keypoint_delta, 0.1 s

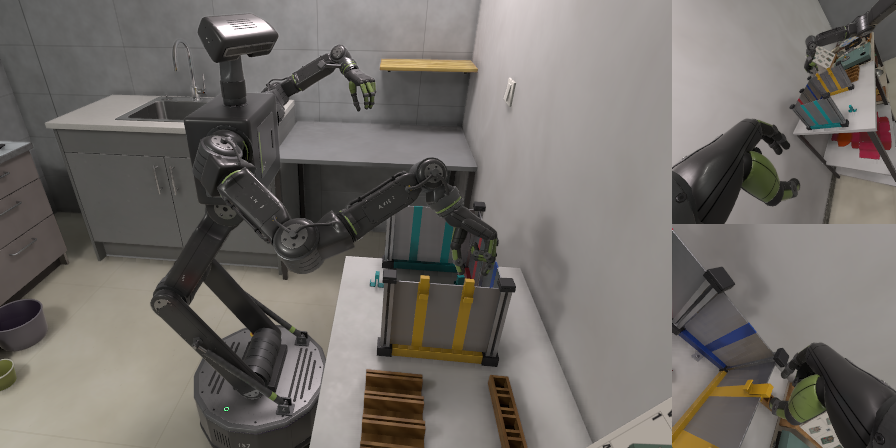R 286 534 732, -2 93 -36, 99 -3 -12, 19, tips 15 23 124, 15 71 125, 6 43 74, -10 40 66, -22 39 59. L 96 406 1540, 19 94 -29, -52 35 78, 44, tips 15 -17 124, 23 -76 125, 6 -76 125, -10 -40 66, -21 -39 60. Base. Camera 793, 0 50 87, 100 0 0

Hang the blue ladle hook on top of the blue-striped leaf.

R499500502506499498497499500t500501500i500500500m500500500r500500500l501500499 L500500500498501504502498496t500500500i500500500m500500500r500500500l500500500 B500500500
